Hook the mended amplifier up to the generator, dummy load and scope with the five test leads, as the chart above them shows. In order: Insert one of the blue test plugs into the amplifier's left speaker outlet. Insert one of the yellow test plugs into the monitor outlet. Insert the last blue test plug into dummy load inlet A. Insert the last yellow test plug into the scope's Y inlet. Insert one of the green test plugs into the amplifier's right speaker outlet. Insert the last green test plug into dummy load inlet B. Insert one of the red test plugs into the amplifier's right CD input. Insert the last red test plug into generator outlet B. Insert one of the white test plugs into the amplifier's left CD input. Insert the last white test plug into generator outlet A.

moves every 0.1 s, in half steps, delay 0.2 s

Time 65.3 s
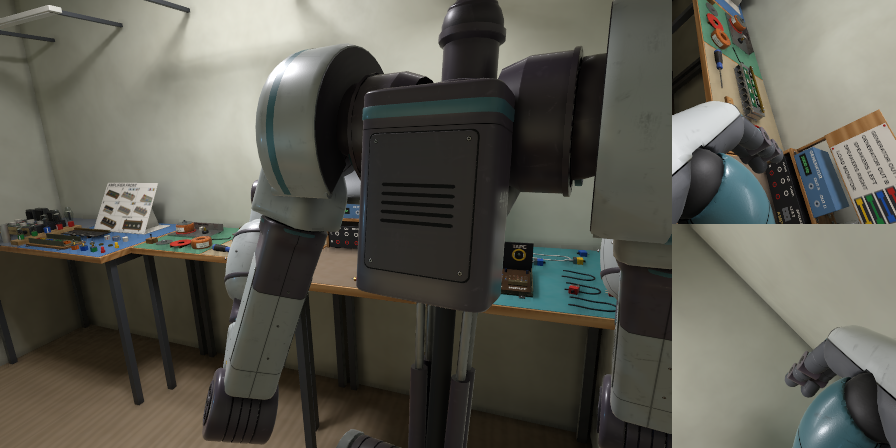C514 R653535498463519591592492539119t521486652i530630654m506630655e611618377 L483548536573510568568477430119t521513652i530370654m506370654e453618398

hold
B500501500
B501503501
B503506501
B505510502
B507513503
B508516503
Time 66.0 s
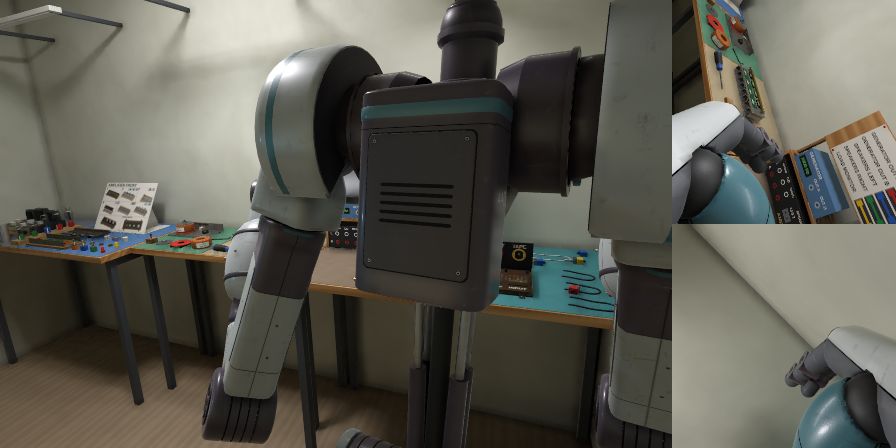C514 R652535499463519591592492539119t521486652i530630654m506630655e610618378 L482548537573510568568477430119t521513652i530370654m506370654e452618399

B509519503
B510521504
B511524505
B513527506
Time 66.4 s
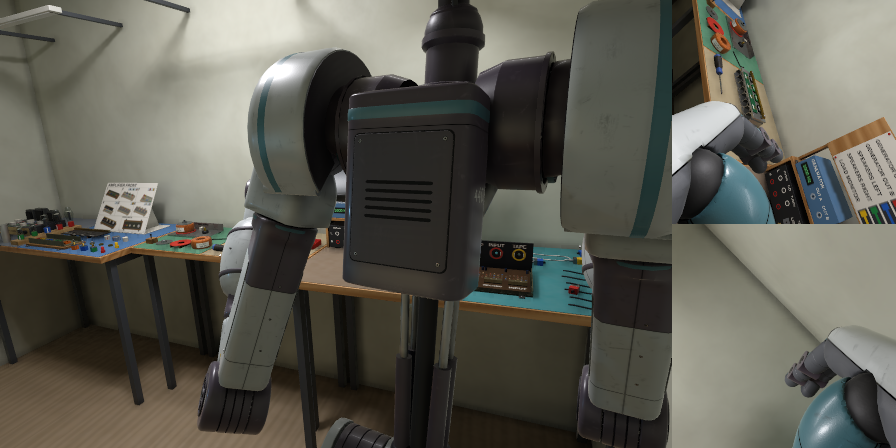C514 R647535507462519591592493540119t521486652i530630654m506630655e606618385 L477548543572510568569477431119t521513652i530370654m506370654e448618405

B514529506
B515531506
B516533506
B517535507
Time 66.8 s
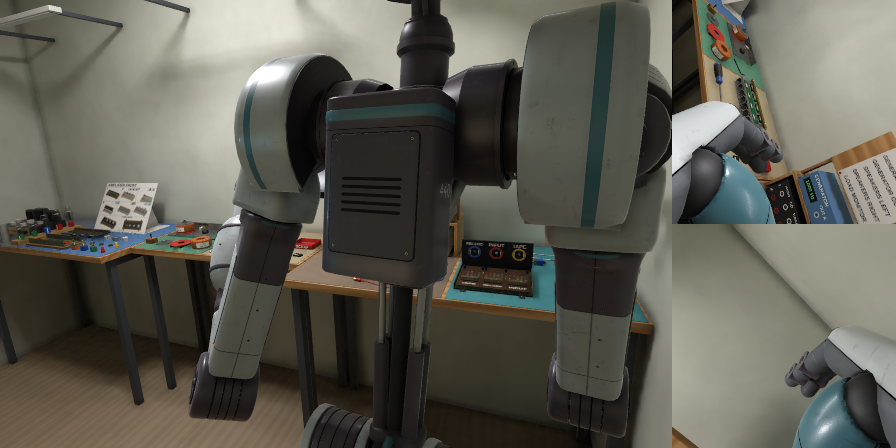C514 R638535519461519590591492541119t521486652i530630654m506630655e599618397 L468548553571510569570477432119t521513652i530370654m506370654e441618414

B517536508
B518538508
B519539508
B519539508
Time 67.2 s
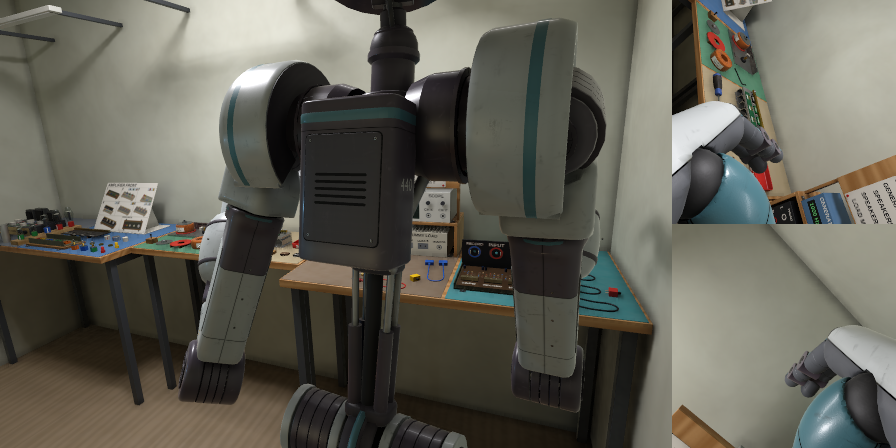C514 R627535535459519589590492543119t521486652i530630654m506630655e590618412 L455548565570511571571477434119t521513652i530370654m506370654e431618426

B519539508
B519540508
B519540508
B519540508
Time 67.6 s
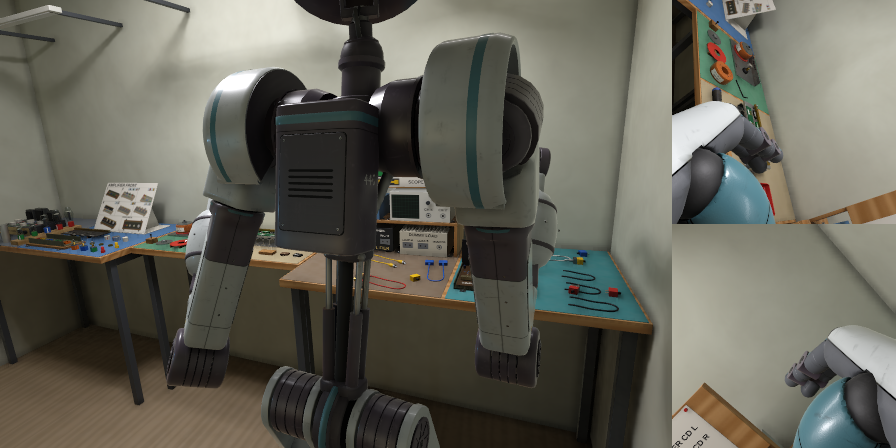C514 R613535553457519588589492545119t521486652i530630654m506630655e579618429 L441548579568511573573477435119t521513652i530370654m506370654e420618439

B519540508
B518539508
B518537507
B517536507
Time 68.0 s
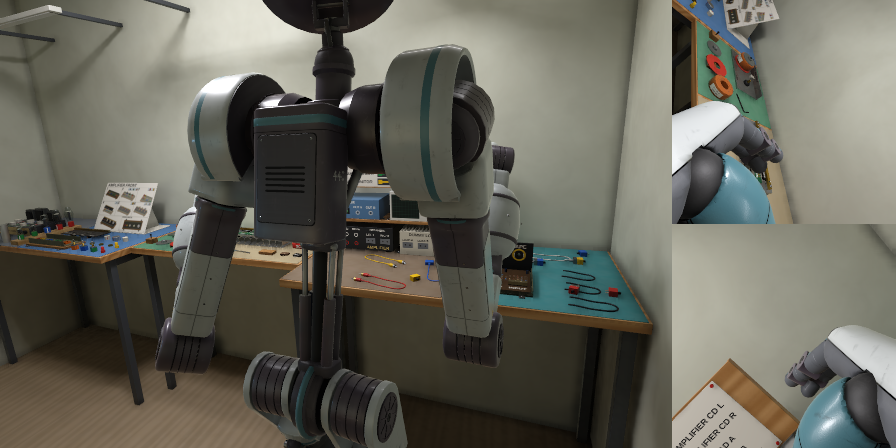C514 R598535571455519587588492547119t521486652i530630654m506630655e567618447 L425548593566511574574477437119t521513652i530370654m506370654e408618453

B517535507
B516533507
B515531506
B514529506
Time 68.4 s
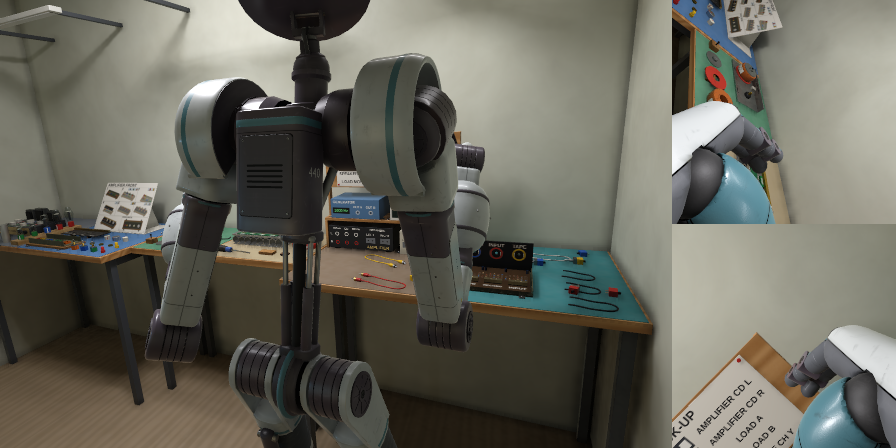C514 R584535587453519586587492549119t521486652i530630654m506630655e556618462 L411548605565511576575477439119t521513652i530370654m506370654e397618464

B513526505
B511524505
B510521504
B509518504
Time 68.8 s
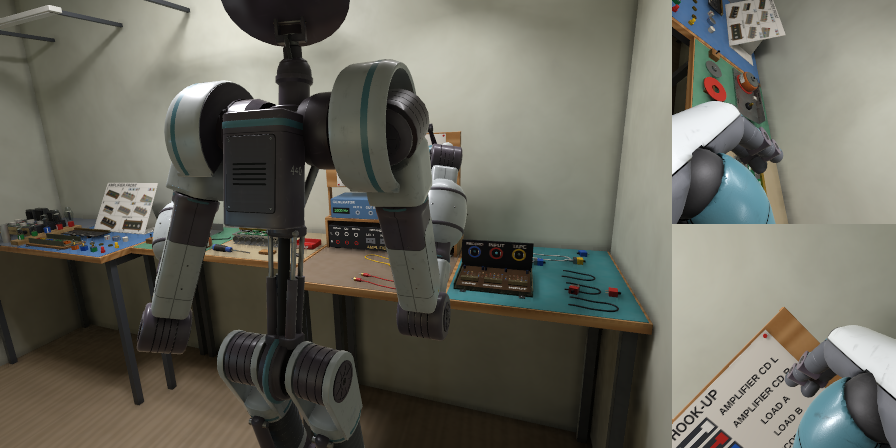C514 R573535600451519585586492551119t521486652i530630654m506630655e547618474 L400548615563511577577477440119t521513652i530370654m506370654e388618474

B507515503
B506513502
B505510502
B503506502
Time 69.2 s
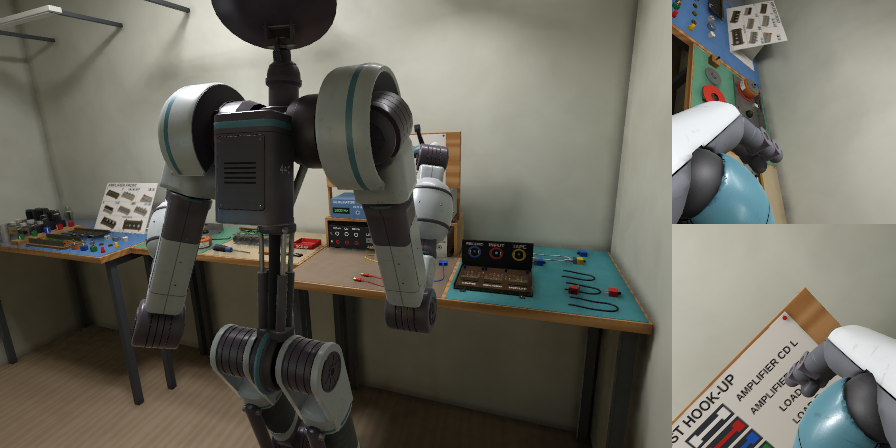C514 R566535608451519585585492552119t521486652i530630654m506630655e541618482 L392548621562511577577477441119t521513652i530370654m506370654e382618480

hold
hold
hold
hold
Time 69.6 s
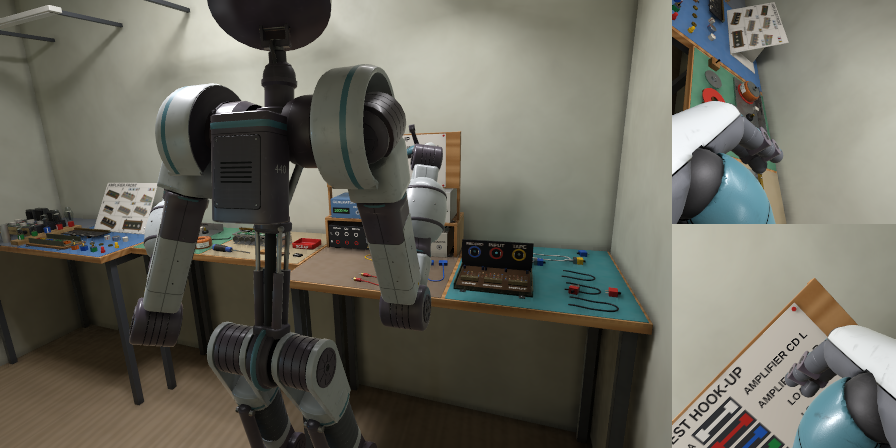C514 R563535611450519584585492552119t521486652i530630654m506630655e539618485 L389548623562511578577477441119t521513652i530370654m506370654e380618482

hold
hold
Li499500500m500503500
Li497500500m500524497
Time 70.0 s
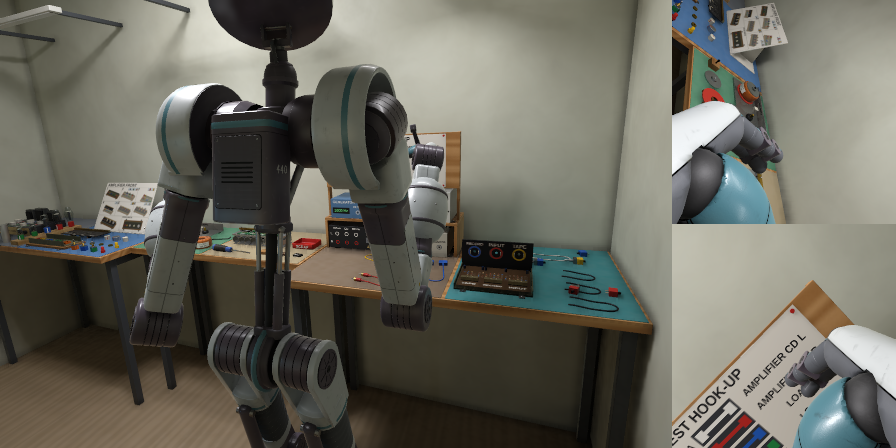C514 R563535610450519585585492552119t521486652i530630654m506630655e539618484 L390548623562510578578477441119t521513652i530370654m506370654e380618482

Li494500500m501558479
Li493500499m502568450
Lm502548445
Lm502519461
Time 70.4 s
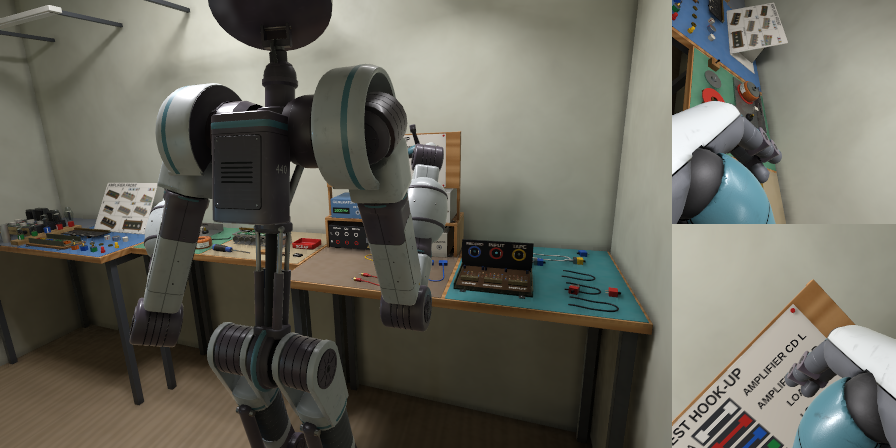C514 R563535610450519585585492552119t521486652i530630654m506630655e539618485 L390548623562510578578477441109t521514652i527370653m506398650e380618482

Lm501504484
Lm500501495
Lm500500498
Ri499500500m500497500
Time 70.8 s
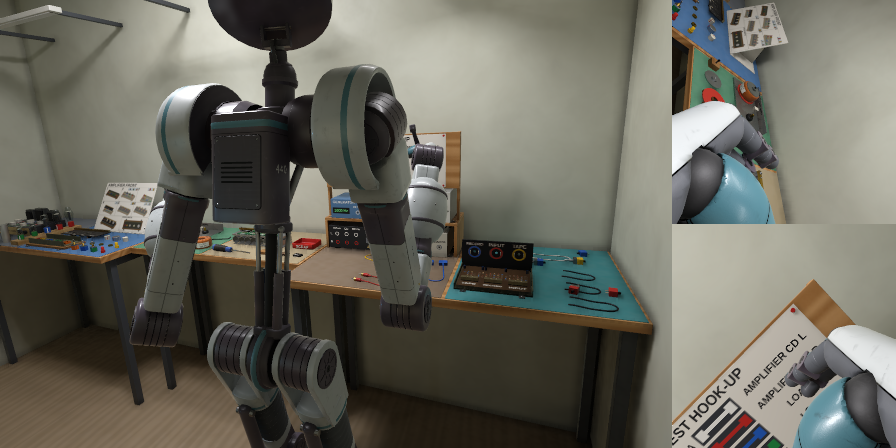C514 R563535610450519584585492552119t521486652i530630654m506630655e539618485 L390548623562510578578477441083t521514652i522374654m508445595e380618482

Ri497500500m500476497
Ri494500499m501442479
Ri493500499m502432450
Rm502452445
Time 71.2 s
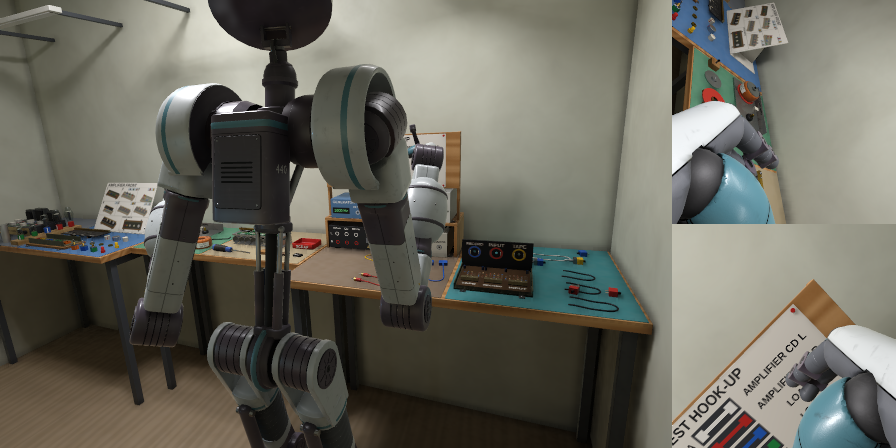C514 R563535610450519584585492552116t521486652i528629654m506615653e539618485 L390548623562510578578477441083t521514652i522375654m508445593e380618482

Rm502481461
Rm501496484
Rm501499495
Rm500500498
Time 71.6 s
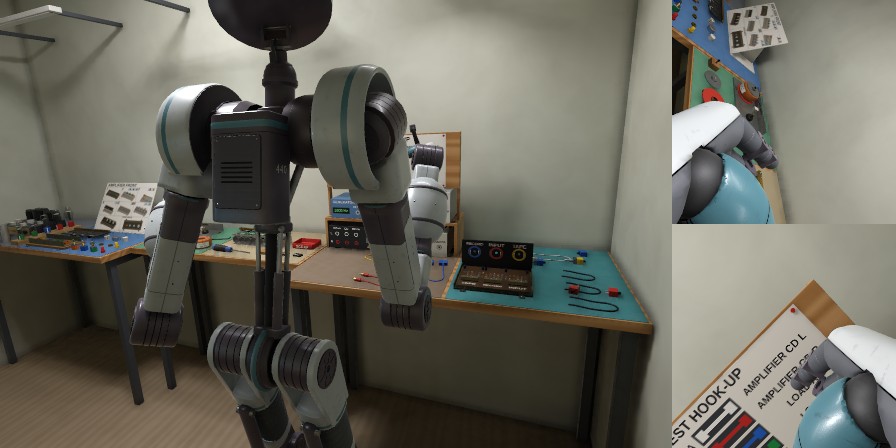C514 R563535610450519585585492552086t521486652i522629653m508555596e539618485 L390548623562510578578477441083t521514652i522375654m508445593e380618482

hold
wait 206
R502512498496504500500t500501500i499495501e516502484 L490508503498506502500t500499500i499501500
R503528494492508499500t500504501i499489502e534504468 L477518505493514505500t500496501i499505500
R505552489484514498500t500507502i500486502e542506453 L463530508489524511500t500493501i500507500
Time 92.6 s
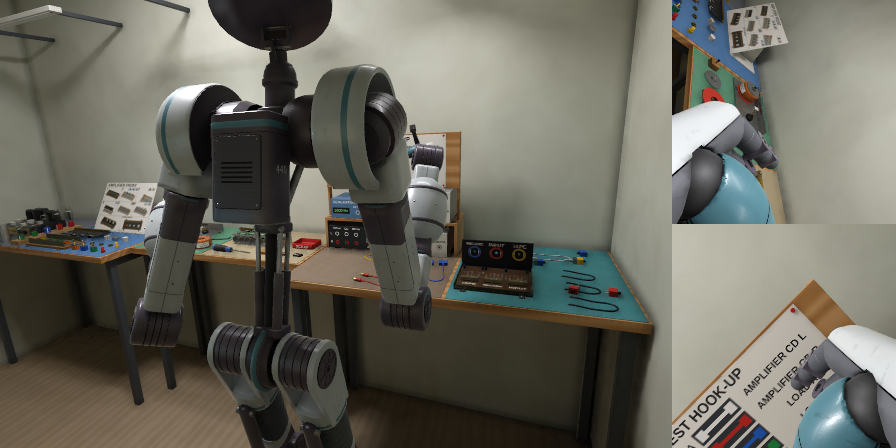C514 R563535610450519585585493552086t521486652i522629653m508555593e539618485 L390548623562511577577477441083t521514652i522375654m508445593e380618482

R506572487478520499500t500509501i500487501e545504445 L453542508484534516500t500491501i500507499
R506590485472526499500t500511500i500489500e558498439 L451550506479544520500t500490501i500506499
R508604485466530496500t500511500i500489500e559494445 L457556503477550523500t500489500i500507499
R512612483464530496500t499510499i500489494e535496462 L478556497480554528500t500489500i500508500e386406506
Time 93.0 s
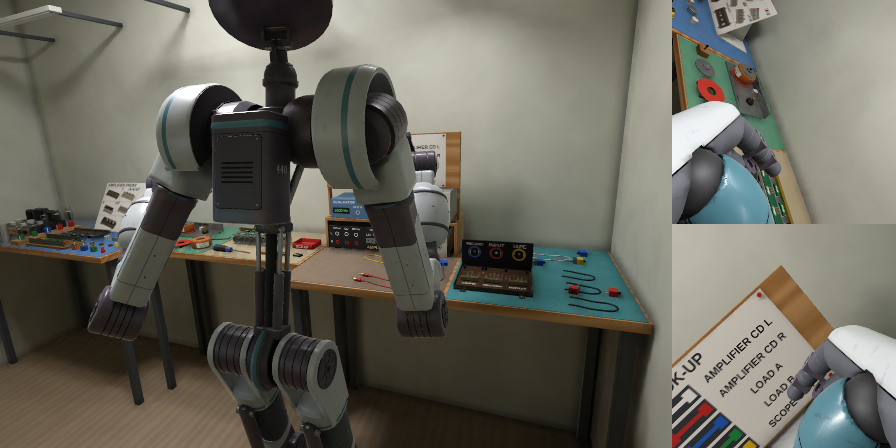C514 R565548608461531587591498542069t522495654i521613655m508555593e547619475 L382556624575524562566477428069t522505653i522385655m508445593e360608477

R512612483464530498500t499510500i501489489e494506483 L501552490484554530500t500489500i500510496
R512614485464532498500t500509499i502490484e483508494 L526548483486552531500t500491499i501511491
R510612487464532498500t501510494i503491486e502500498 L545542475488552533500t500490493i502510485
R512610487464532498500t502511486i501497492e497500506 L566538468490554533500t502489486i503509484
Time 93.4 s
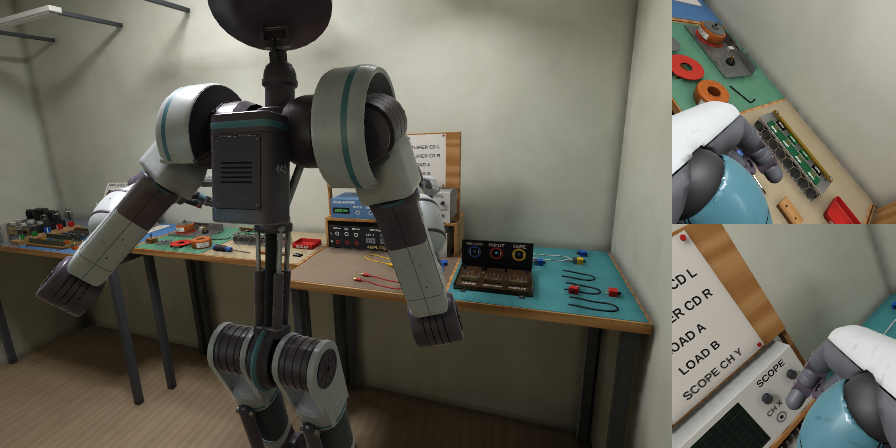C514 R568573604481553583598504519048t521508653i522598647m508555593e553619466 L380569621585547525539477411050t522492653i522397653m508445593e336589477

R514612488464532498500t503511481i501497496e484502514 L583538460492554533500t502490482i502509489
R511612489464530498500t501509486e506496519 L594538455492554533500t502494486i501504495
R511608493466528498500t500504493e509494523 L600534456492552533500t500495492i500503499
R514604498472524499500t500503498i500499500e493498523 L594530459492548531500t500496497i500503500
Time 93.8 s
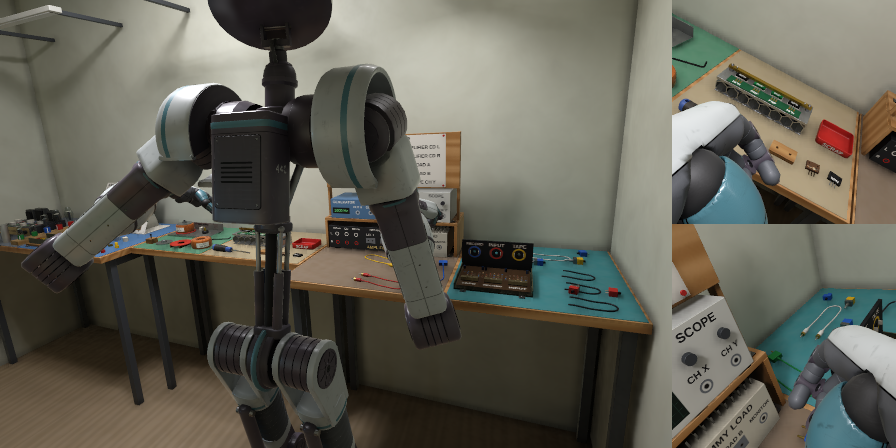C514 R572598600501572570600504494030t524522637i525591635m508555593e552619466 L395578612574567490508477403030t524478638i525410635m508445593e324576486

R516594504478520499500t500504501i501494498m500500498e481502520 L581526464493540525500
R513576506484512500500t500499500i500499501m500499500e484502514 L558518473496530518500t500498500
R511558507492506501500t500501500i500501501e491502507 L536512482499518512500t500497500
R507540505496504501500m500500501e496500501 L519504490499508506500i500502500
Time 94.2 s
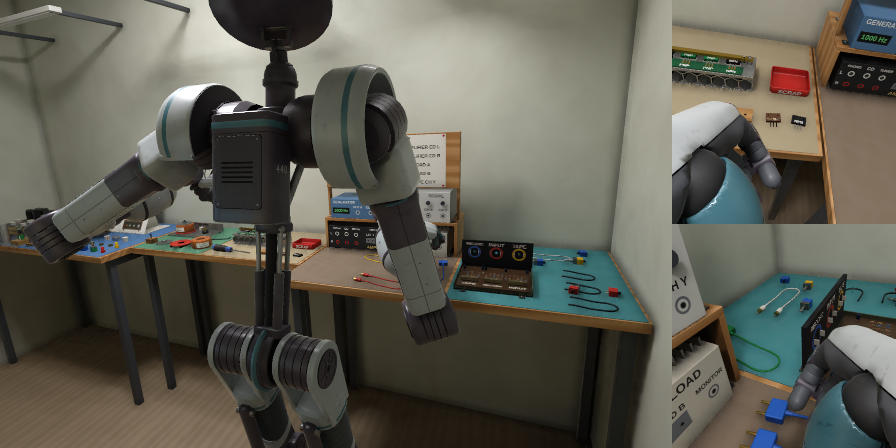C514 R575619600512583554597500477024t524527634i525587634m508555592e551619470 L412585602550579465482470406024t524474633i525413635m508445593e316563501

R503524504e498500502 Lt501492498i501509497m500500497
R501508504e498500500 Lt500499500i500500501m500501500
R500506500 Li500498501m500500501
R500500500
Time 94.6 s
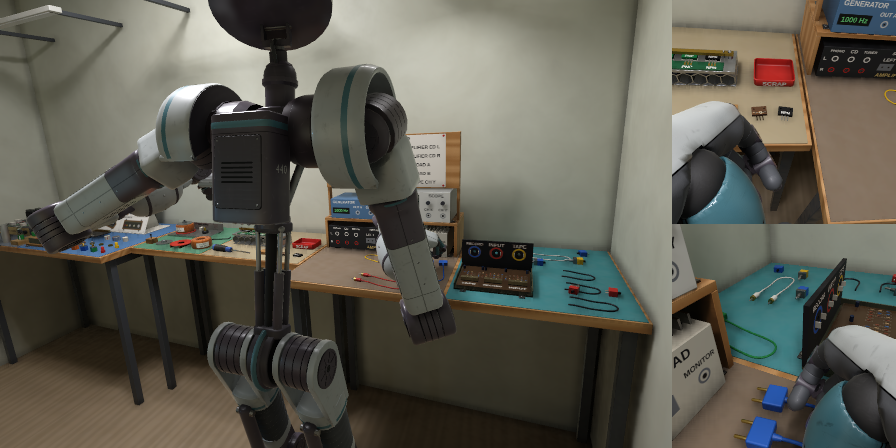C514 R577627601513585551597500475025t524527634i525590635m508554593e550619471 L415586600545581462478469408016t524468632i526418634m508445592e315558507

hold
R500502500
R503506506499500496500
R508512513499500494500
R515524522499500492500
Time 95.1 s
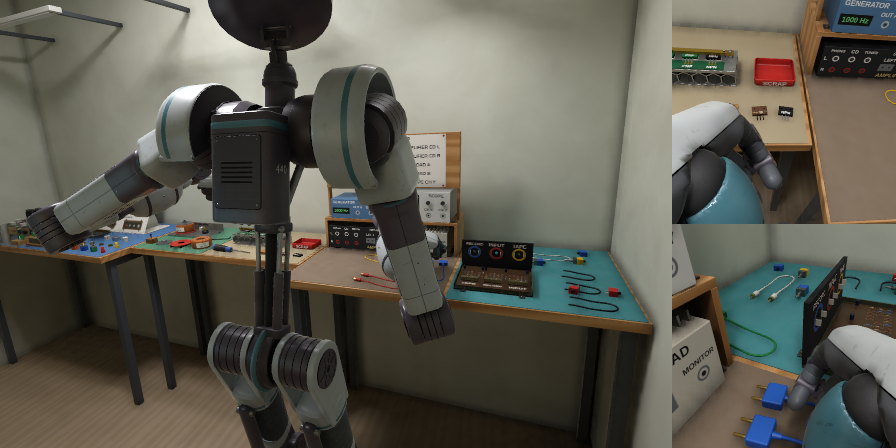C514 R577627601513585551597500475025t524527634i525590635m508554593e549619471 L415586601545581462478469408020t524470633i526414635m508446593e315558507

R517532528497500490500e526488519
R509534525497500492500e540484519
R500528518499500494500e524488515
R484522512e499498510
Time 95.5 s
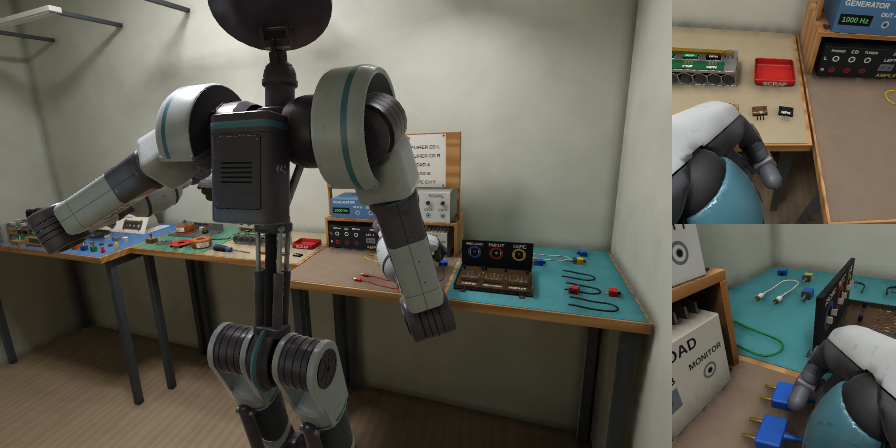C514 R580632605518585550597494475025t524527634i525590635m508554593e552618474 L415586601545581462478469408020t524470633i526414635m508445593e315558507

R473510509e487502510 L498500500
R475508507
R483508504500500502500t500499500
R494506501501500508500
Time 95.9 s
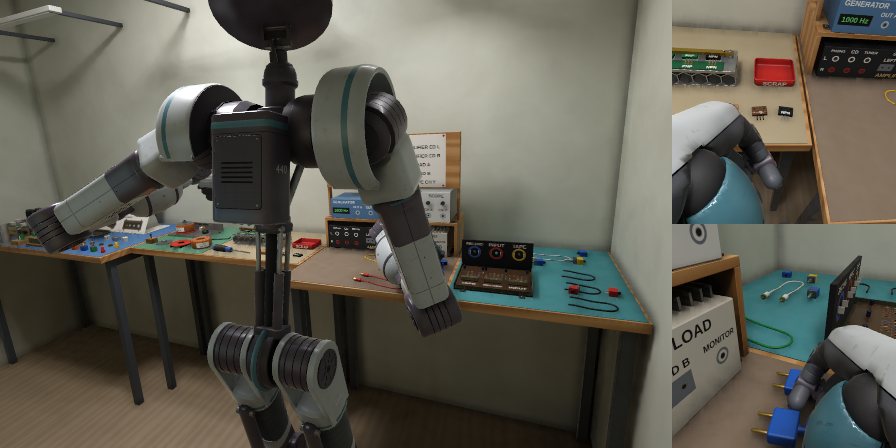C514 R578636608521584549596491475024t524528633i525590635m508554593e554617477 L415586600545581462478469408020t524470633i526414635m508445593e315558507

R500506500504500515500t499496501
R502506500503500512500
R502506498501500506500t499496501 L500500500
Rt499496501
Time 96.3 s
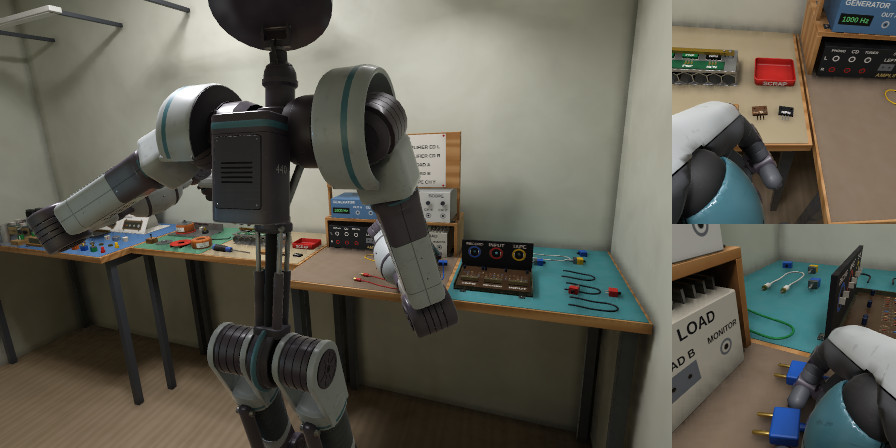C514 R576637609516585551597497475023t525529632i525590635m508554593e552617477 L415586601545581462478469408020t524470633i526414635m508445593e315558507

hold
R500506500t498498500
Rt498498501
Rt498500500i499499500
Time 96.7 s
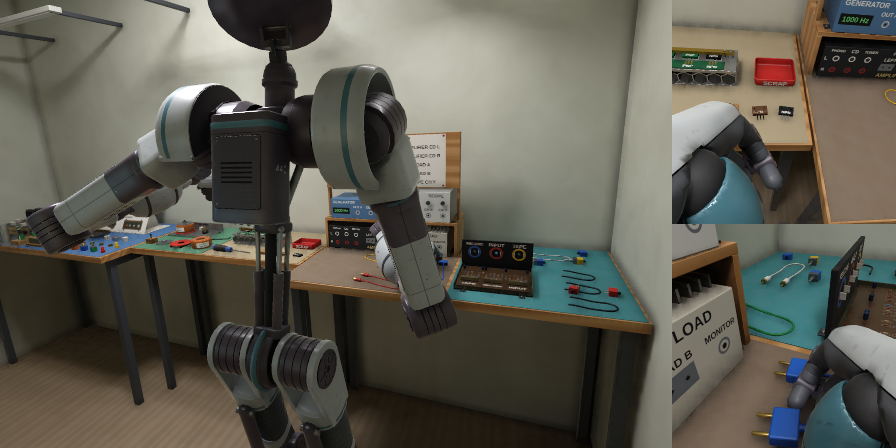C514 R576637609514585551597500475026t525526633i525589635m508554593e552617476 L415586601545581462478469408020t524470633i526414635m508445593e315558507

R500504500t499504500i500496500
R500502500
R500500500t499504500i500496500
Rt499504501i500496501
Rt499503500i500496500
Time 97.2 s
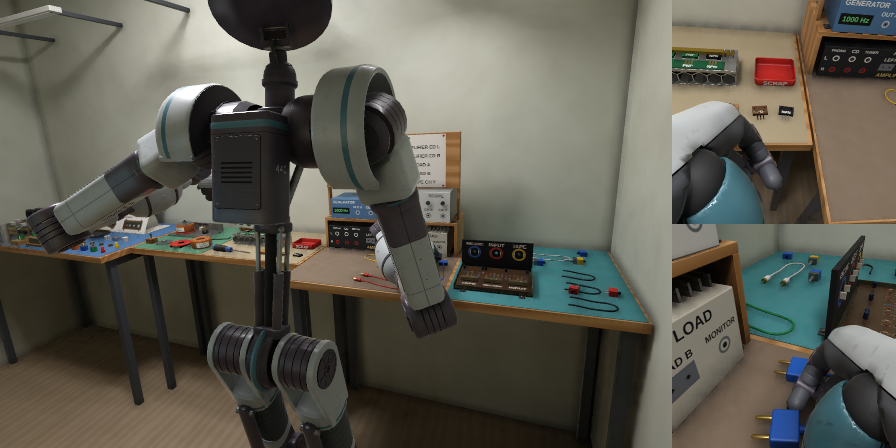C514 R575637609514585551597500475022t525528633i525586635m508554593e552617476 L415587601545581462478469408020t524470633i526414635m508445593e315558507

Rt500503500i501495500
Rt500503500i501495500
Rt500504499i501496499m500500499
Rt501515494i502486493m500500496
Rt502525489i504477487
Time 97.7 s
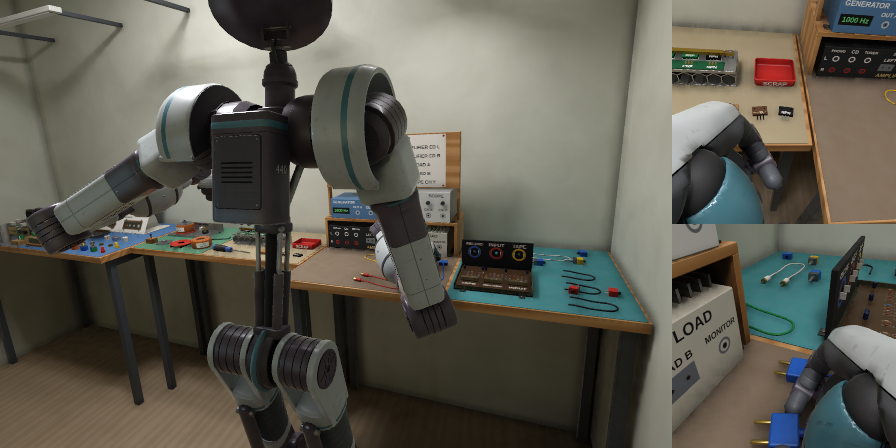C514 R576637609514585551597500475017t525531633i526581635m508554593e552617477 L415586601545581462478469408020t524470633i526414635m508445593e315558507

R500502500t502521492i504481490m500500496
R500502500t501518494i503482492m500500496
Rt501513495i503486494m500500496
Ri502486494m500500496
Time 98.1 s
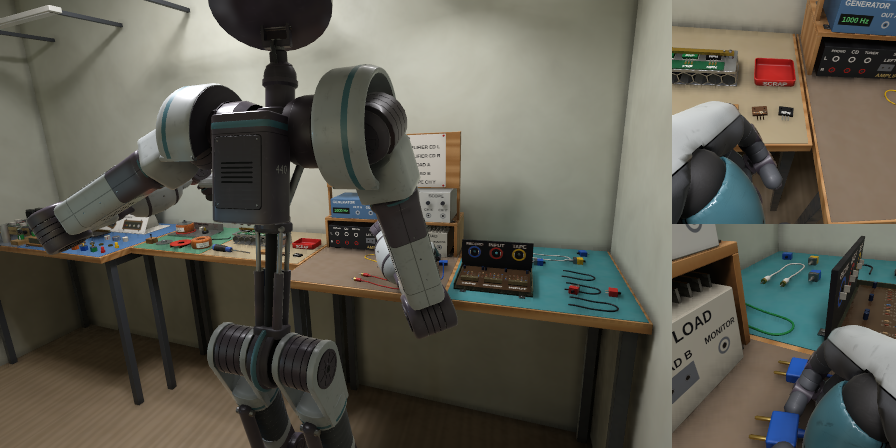C514 R576637609514585551597500475014t525533633i526580635m508554589e552617476 L415586601545581462478469408020t524470633i526414635m508445593e315558507

R500504500m500500496
Rt500514495i502484493m500500496
Rt501517493i503481491m500500496
Rt501520491i504479489m500500497
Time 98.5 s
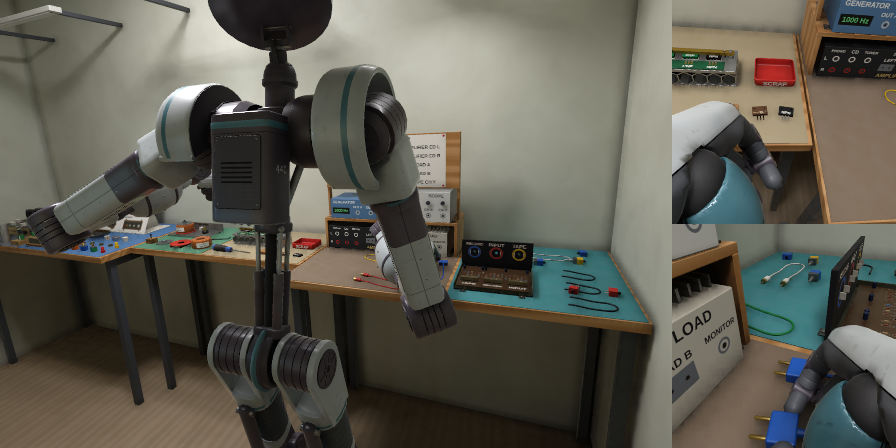C514 R576637609514585551597500475014t525534633i526581635m508555584e552617476 L415586601545581462478469408020t524470633i526414635m508445593e315558507

Rt502523490i505476488m500501497
Rt502526488i505474486
R500500500t502529486i506472484
R500496500i506472483
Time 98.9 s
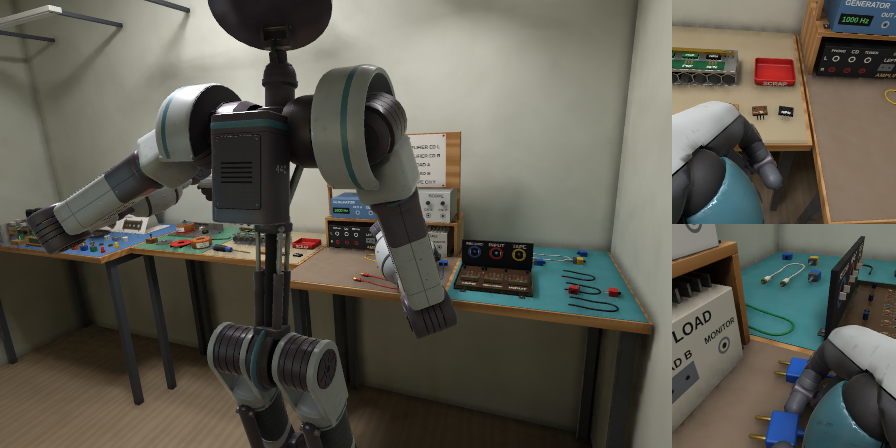C514 R576637609514585551597499475014t525534633i526580635m508555579e552617476 L415586601545581462478469408020t524470633i526414635m508445593e315558507

R502490500
R500472500504500500500t502525488i505474485m500501499
R499454496506502501500t502522490i504478488m500501497
R495432491508502499500t501518492i503481490e506498501
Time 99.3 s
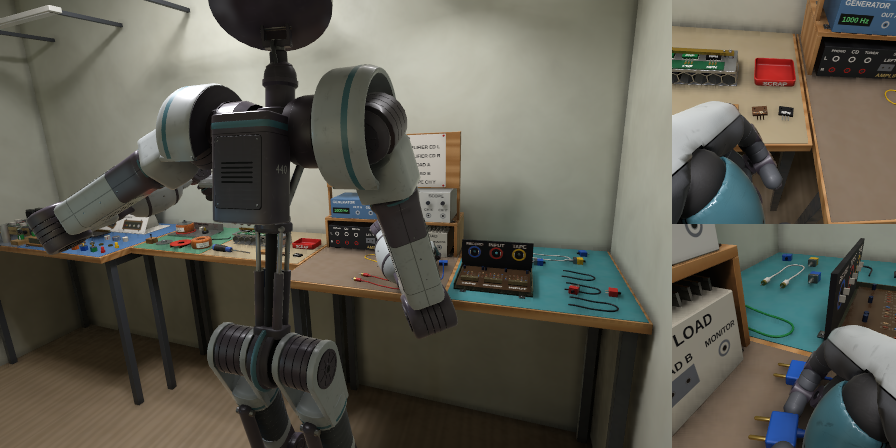C514 R576635609514585551597500475014t525534633i526580636m508556578e552617477 L415586601545581462478469408020t524470633i526414635m508445593e315558507

R491412491513502496500t501514494i503485493e510496501
R489398489519502494500m500500501e506498499
R484392486521502494500t501517493i503482491e502498500
R474394485521502494500t502520491i504479489m500500502e497500506
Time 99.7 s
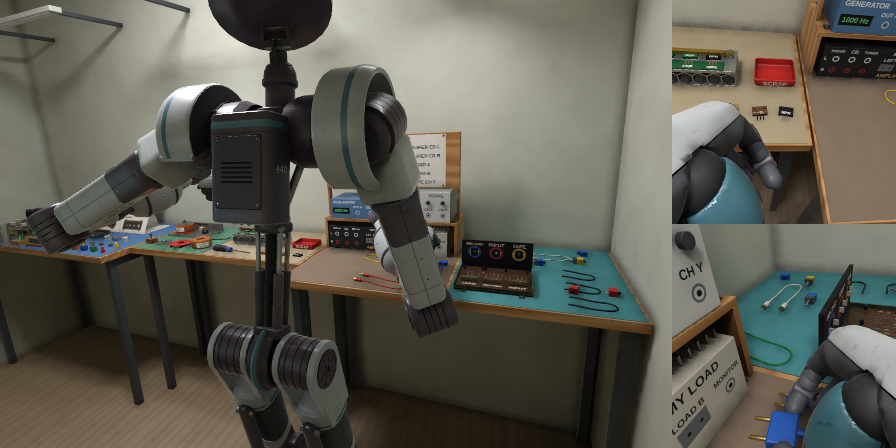C514 R575619607516580558596500473014t525534633i526580636m508557576e553617477 L415586601545581462478469408020t524470633i526414635m508445593e315558507

R459398487521504493500t502523489i505476487e488500513
R439414490519504494500t502526488i505474485m500499501e475502521
R422426494515504496500t503529486i506472483e462502530
R403448498508504497500e449502536
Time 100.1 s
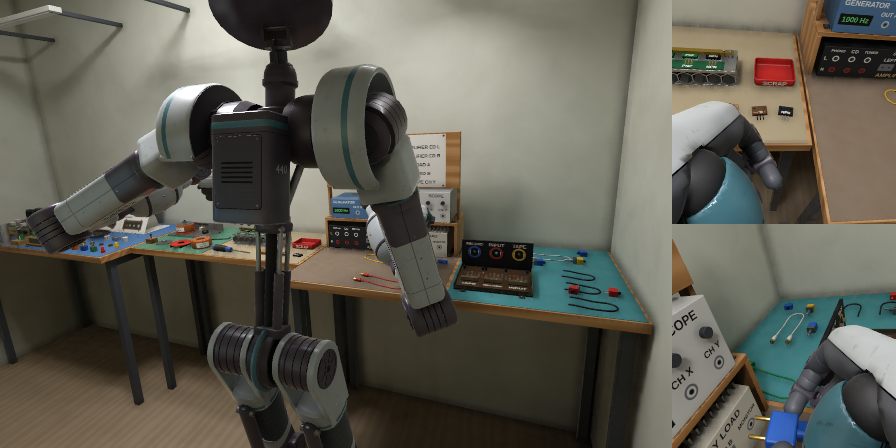C514 R568596604521569569596500471014t525534633i526580636m508557578e552617478 L415586601545581462478469408020t524470633i526414635m508445593e315558507

R391464501e441502541
R383480504e433502540
R380492506500502500500e427500537
R380498508500504500500e429496536
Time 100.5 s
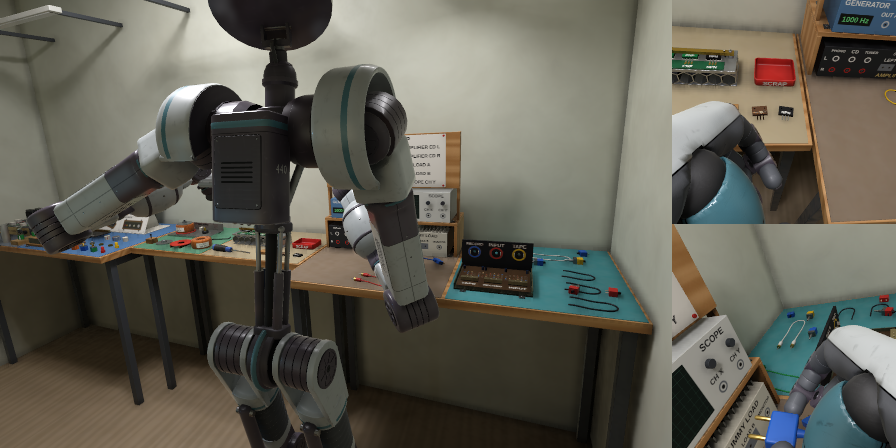C514 R547585604523565573595500469014t525534634i526580636m508556578e542617485 L415586601545581462478469408020t524470633i526414635m508445593e315558507

R380504508t502527487i506473484e449490540
R386516512496502501500t502527486e449488538
R397528520494502503500t502525488i505475486e428492527
R422544531489504505500
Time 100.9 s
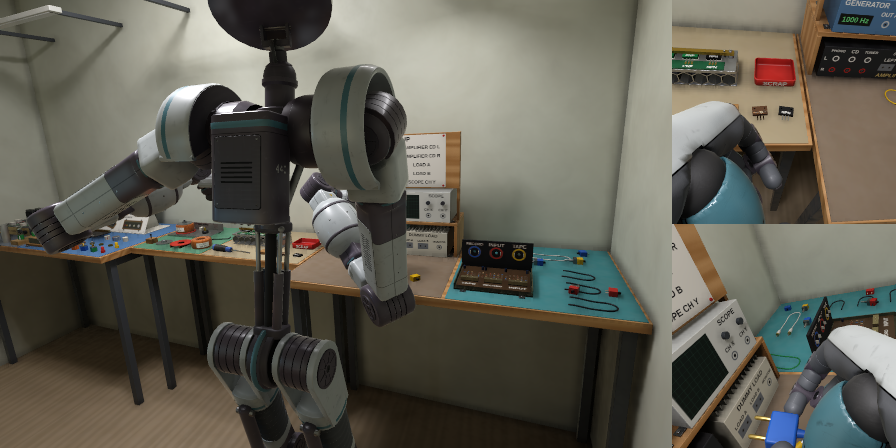C514 R522585605525564572594500467014t525534634i526580636m508556578e528616493 L415586601545581462478469408020t524470633i526414635m508445593e315558507

R449564540483504506500
R486576549479502509500t502527486i504473483e473488525
R518586553476502511500t502528485i504472482e504484531
R542588553476502511500e534482538
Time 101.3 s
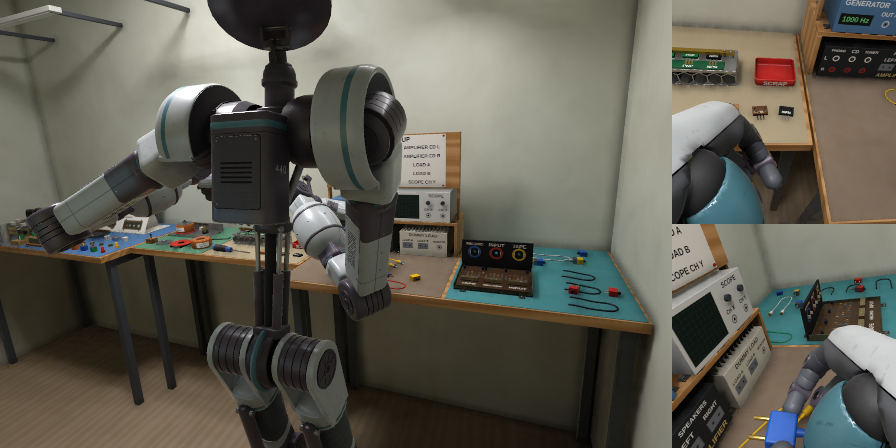C514 R507596612525572565593500464014t525534633i527580636m508556578e514614499 L415586601545581462478469408020t524470633i526414635m508445593e315558507

R552586555479500509500e555476543
R552578555483500508500e571470549
R546564554487500506500e574464553
R537552547491500505500e563466546
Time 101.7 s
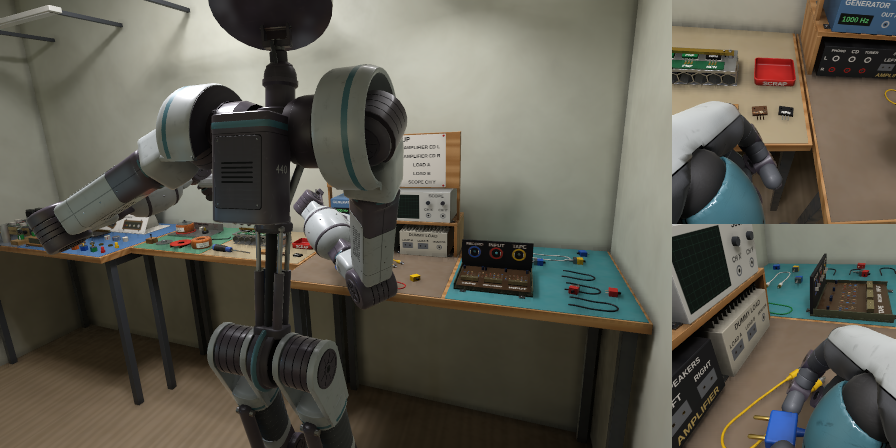C514 R515615623521583552593500463013t525534633i528580636m508556578e519610507 L415586601545581462478469407020t524470633i526414635m508445593e315558507

R529540540496500503500e546472536
R518524530e531478524
R512514518e520486515
R505504507e511492505
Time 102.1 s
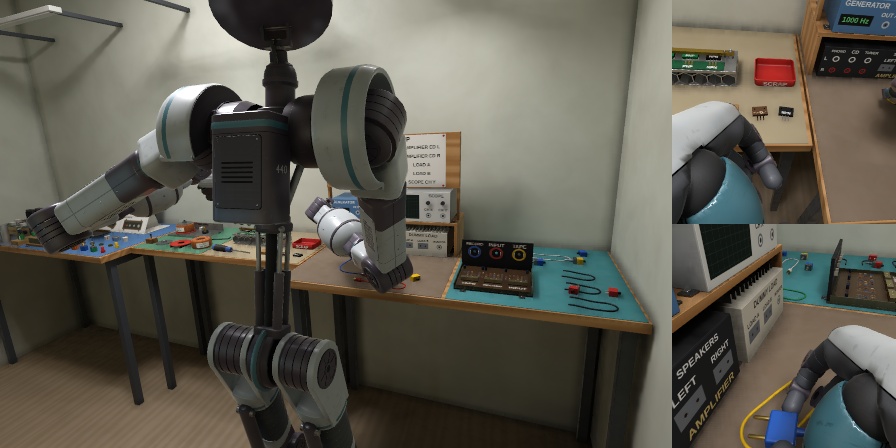C514 R522626633520586547592500462013t525535633i528580636m508556578e531603517 L415586601545581462478469408020t524470633i526414635m508445593e315558507

Rt503526487i504472483e506498501
Rt502523489i503476486m500501499
Rt502519492i503479489m500501497
Rt501515493i503483491
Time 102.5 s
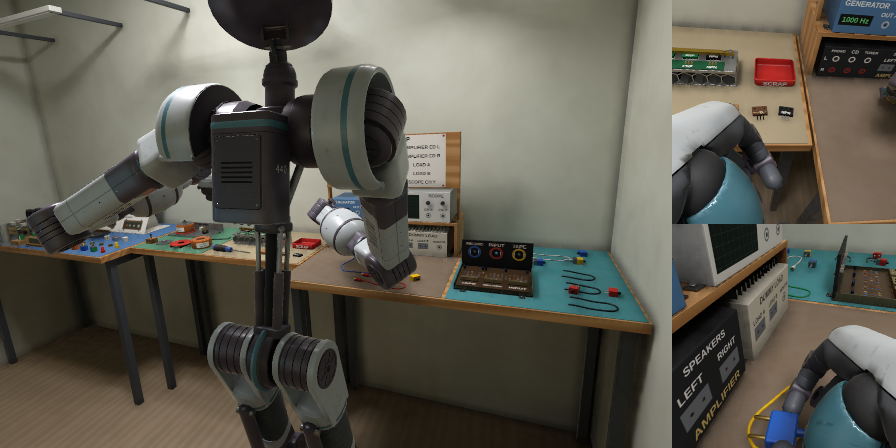C514 R523627634519586548593500462013t525534634i526580636m508556578e534601519 L415586601545581462478469408020t524470633i526414635m508445593e315558507

R501500504t501512495i503486493m500500499
R503500510500502500500m500500501e504490513
R507498521500504498500e509480525
R512496534500506496500m500500502e511466540
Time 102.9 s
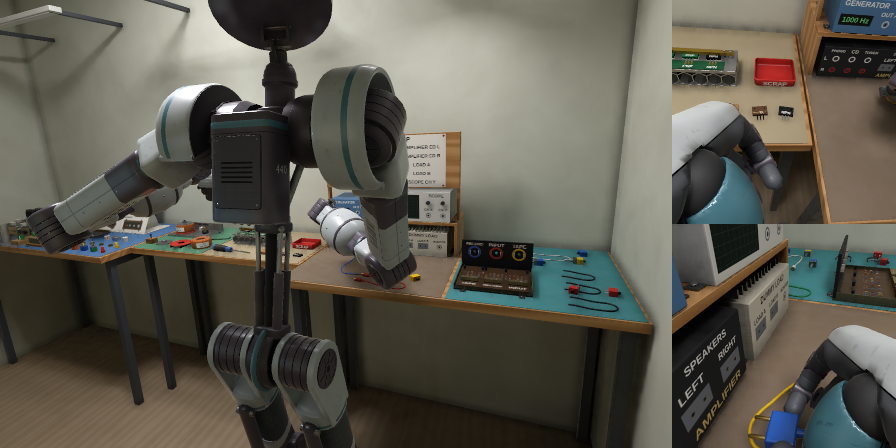C514 R523627635519586548593500462014t526534634i526580636m509557576e534601519 L415586601545581462478469408020t524470633i526414635m508445593e315558507

R513496540502508496500e510458548
R515494542502508496500t501515494i503483492m500499502e510454548
R514498536500506498500t501519492i503480490e509460541
R513498528500504498500t501522490i503478488e509470529
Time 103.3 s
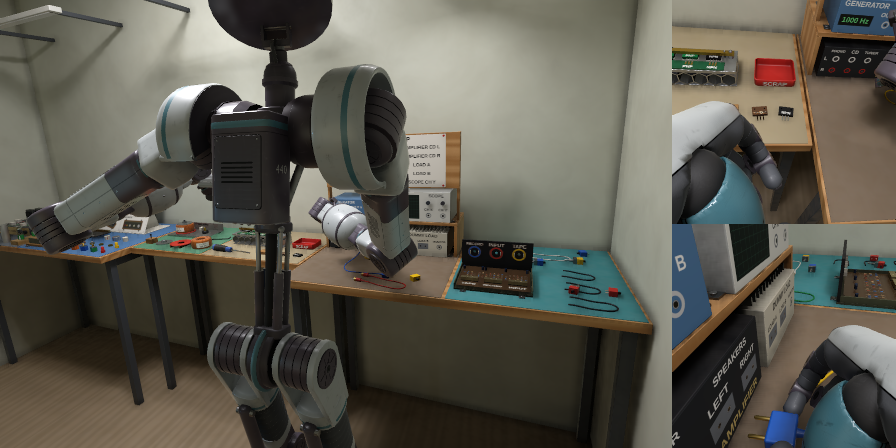C514 R525626642524585548590498457014t526534634i527580636m508557578e536594526 L415586601545581462478469407020t524470633i526414635m508445593e315558507

R510498517t502525488i504475485e510478519
R507498511t502522490i505478488m500500499e512484514
R505498509t501518492i504481490m500501498e511486509
R503500506t501514494i500484492e511488509
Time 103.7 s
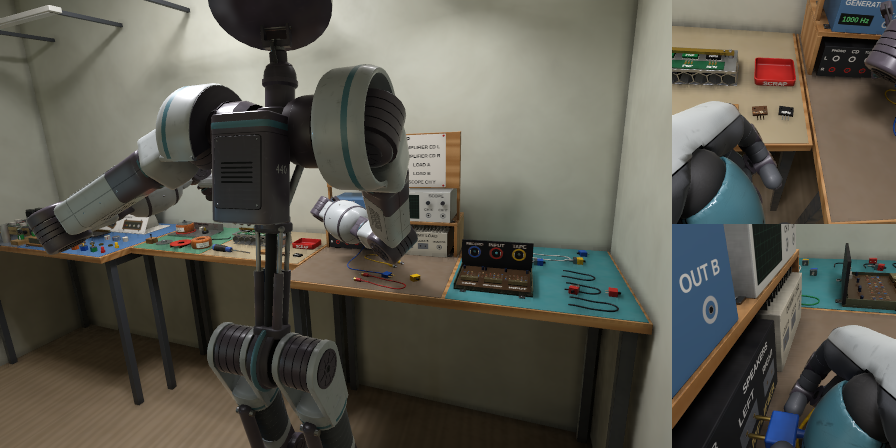C514 R528626648527584547589497455014t526534634i526580636m508556579e538587533 L415586601545581462478469408020t524470633i526414635m508445593e315558507

Rt502517493i497482491e511488507
Rt503518493i501481490m500500501
Rt502514494i503485492
Ri503485493
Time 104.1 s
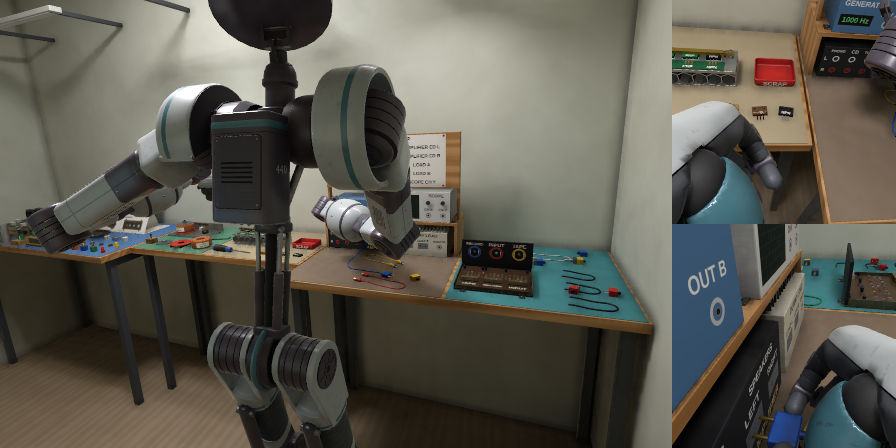C514 R528626649526584547589497455014t524534634i526580636m509557577e540585535 L415586601545581462478469408020t524470633i526414635m508445593e315558507

Rt502513494i503486493
Rt502513495
R501500504
R503500506e505490509
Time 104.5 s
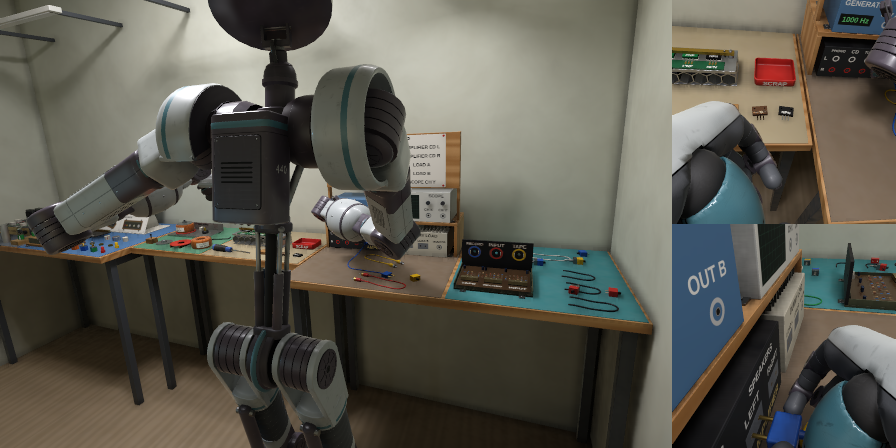C514 R528626649526584547589497455014t525534634i527580635m508556578e540585535 L415586601545581462478469408020t524470633i526414635m508445593e315558507

R505500511t502514494i502485492e509484511
R507500511e508482513
R506500513t503517493i503482491e506482513
R508500515t503520491i504479489e506480513
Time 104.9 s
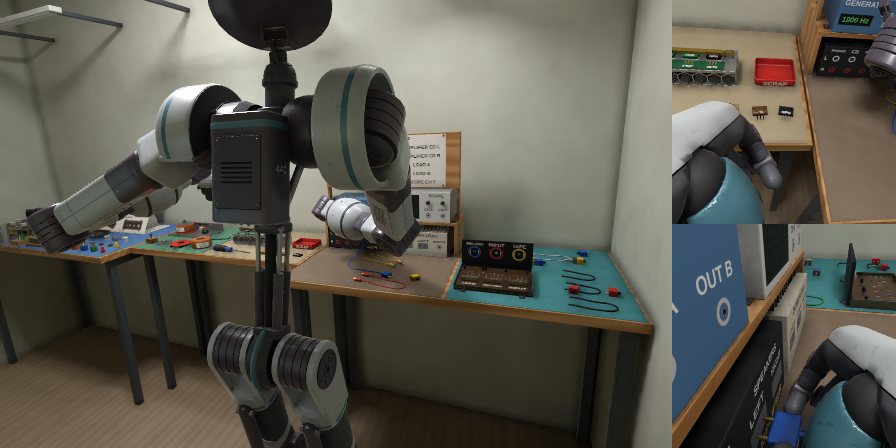C514 R529626650526584547589497455014t524534633i526580635m508556578e541583537 L415586600545581462478469408020t524470633i526414635m508445593e315558507

R510502515t504523489i505476487e506480513
R508502515t504526488i505474485e506480513
R508502517t505528486i506472483e506480515
R510500519e504480515
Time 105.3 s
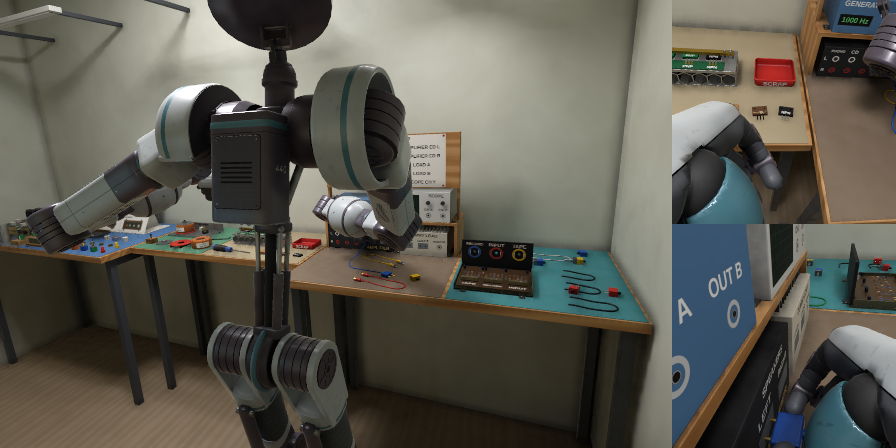C514 R529626651526584547589497455014t524534633i526581635m508556578e543580539 L415586600545581462478469407020t524470633i526414635m508445593e315558507

R510500519t505528486e503482512
hold
hold
hold
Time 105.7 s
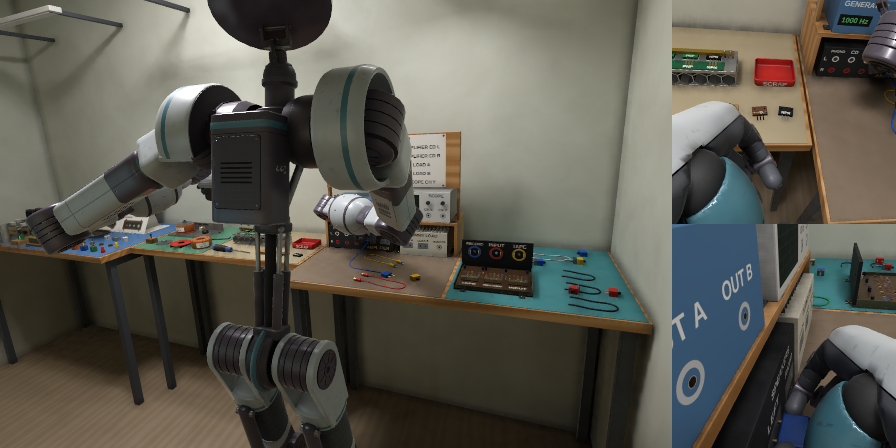C514 R530626653526584547589498455014t523534633i526581635m508556578e544577541 L415586600545581462478469407020t524470633i526414635m508445593e315558507

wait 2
R503502504500500500500t503517493i503483492
R502500502t500502500i500498500e510490503
R500500500t500499500i500501500
hold
